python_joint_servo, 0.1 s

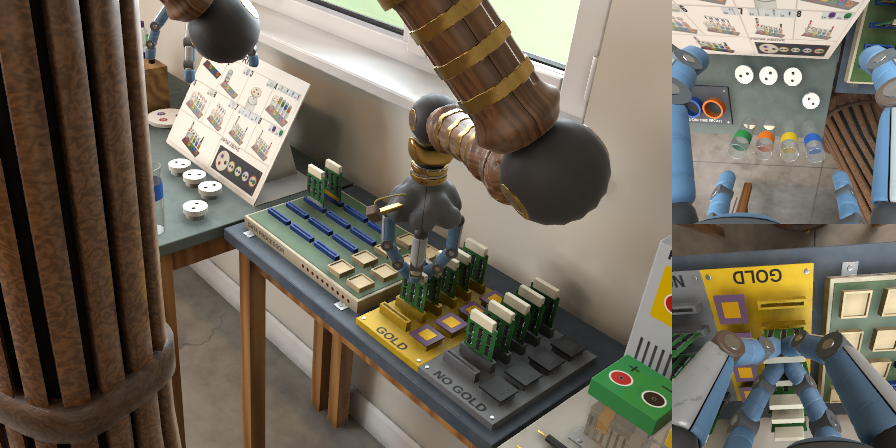R joints 82 45 -125 108 36 -80 22, 455 -267 79, 0 0 -100, 92 40 0, 12, tips 0 -16 177, 12 -5 176, -4 16 178, -16 5 179. L joints -47 43 84 110 -44 -107 67, 597 346 297, 3 2 -100, 49 -87 0, 195, tips 0 110 179, 110 0 179, 0 -110 179, -110 0 179. Torso joints 592. Base. Camera -545 -709 791, 74 45 -50, 55 -84 5
right.servo_j([1.437, 0.792, -2.188, 1.883, 0.631, -1.389, 0.385])
right.gripper.move(0.012)
right.move_thumb(0.000, -0.016, 0.177)
right.move_index(0.012, -0.005, 0.176)
right.move_middle(-0.004, 0.016, 0.178)
right.move_ring(-0.016, 0.005, 0.179)
left.servo_j([-0.827, 0.743, 1.461, 1.928, -0.774, -1.871, 1.169])
left.gripper.move(0.195)
left.move_thumb(0.000, 0.110, 0.179)
left.move_index(0.110, 0.000, 0.179)
left.move_middle(0.000, -0.110, 0.179)
left.move_ring(-0.110, 0.000, 0.179)
torso.move(0.592)
base.move(0.000, 0.000, 0.000)

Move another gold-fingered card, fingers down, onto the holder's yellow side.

right.servo_j([1.437, 0.791, -2.189, 1.878, 0.629, -1.385, 0.384])
right.gripper.move(0.013)
right.move_thumb(0.000, -0.017, 0.177)
right.move_index(0.014, -0.004, 0.176)
right.move_middle(-0.003, 0.017, 0.177)
right.move_ring(-0.017, 0.004, 0.178)
